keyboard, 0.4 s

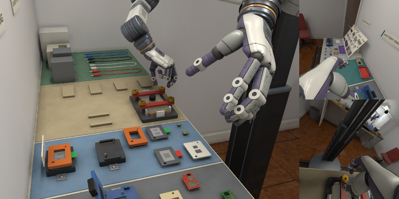R 57 404 924, -1 100 0, 99 1 -17, 34, tips 15 22 124, 24 71 125, 6 72 125, -10 40 66, -22 39 60. L 96 174 382, -70 70 -14, -33 -13 94, 96, tips 15 12 123, 21 -106 124, 4 -106 125, -13 -107 122, -28 -104 102. Base. Camera 480, 1 46 89, 100 -3 0

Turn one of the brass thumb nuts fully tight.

R> a1 f17 s1 q5 x1
